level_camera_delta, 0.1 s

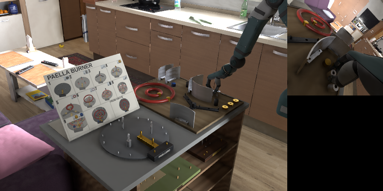R 394 716 1435, 0 100 0, -66 0 75, 12, tips 15 32 124, 24 60 126, 6 58 125. Base. Camera 751, 0 46 89, 100 -1 0

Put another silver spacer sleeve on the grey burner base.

R500480500500500500488t501511497i499494498m500494497
